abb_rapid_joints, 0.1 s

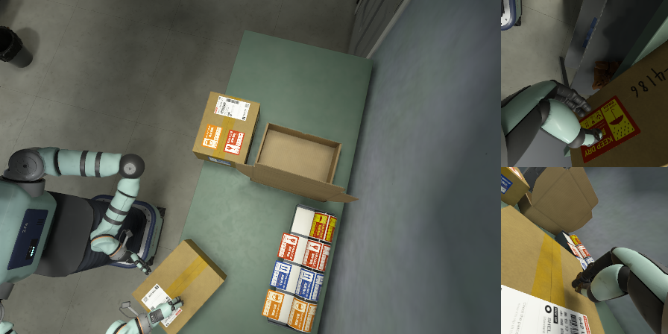R joints 62 58 -47 103 62 -45 42, 613 -126 153, 38 25 -89, 74 50 45, 0, tips 11 39 102, 19 40 105, 3 41 105. L joints 79 31 -92 120 31 -81 -55, 451 -68 59, 87 -49 3, 5 16 99, 31, tips 12 -18 104, 17 -61 105, 4 -61 105. Torso joints 232. Base. Camera 821 155 1270, -4 20 -98, 98 18 -1
T_ROB_R: MoveAbsJ [62.0,57.8,-47.1,103.1,61.6,-45.5,42.4], vmax, fine, tool0;
T_ROB_R: g_MoveTo 0.0;
T_ROB_R: Set_thumb [11.2,39.4,102.4];
T_ROB_R: Set_index [18.9,40.2,104.7];
T_ROB_R: Set_middle [3.0,41.3,105.1];
T_ROB_L: MoveAbsJ [78.8,31.0,-91.6,120.1,31.2,-80.9,-55.0], vmax, fine, tool0;
T_ROB_L: g_MoveTo 30.5;
T_ROB_L: Set_thumb [12.3,-17.8,104.2];
T_ROB_L: Set_index [17.4,-60.6,105.4];
T_ROB_L: Set_middle [3.6,-61.3,105.1];
Set_torso [232.0];
Set_base [0.0,0.0,0.0];

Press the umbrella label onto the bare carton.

T_ROB_R: MoveAbsJ [62.0,57.9,-47.1,103.1,61.6,-45.4,42.4], vmax, fine, tool0;
T_ROB_R: Set_thumb [13.5,43.2,100.9];
T_ROB_R: Set_index [17.0,35.1,102.5];
T_ROB_R: Set_middle [3.8,38.2,103.4];
T_ROB_L: MoveAbsJ [79.8,30.4,-91.7,119.9,32.7,-81.1,-55.9], vmax, fine, tool0;
T_ROB_L: g_MoveTo 30.3;
T_ROB_L: Set_thumb [12.3,-17.9,104.2];
T_ROB_L: Set_index [17.4,-61.1,105.6];
T_ROB_L: Set_middle [3.6,-60.8,105.2];
Set_base [0.2,0.0,0.0];
